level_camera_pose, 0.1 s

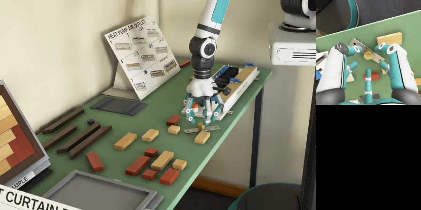R 136 637 1363, 0 100 0, -100 0 6, 62, tips 0 -39 147, 37 -12 147, 23 31 147, -23 31 147, -37 -12 147. Base. Camera 688, -1 40 92, 100 3 0
R534659591500600500400500506062t500500500i500500500m500500500r500500500l500500500 B500500500

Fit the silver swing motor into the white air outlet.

R534661590500600500400500507050t500508500i492502500m496494500r504495500l507502500
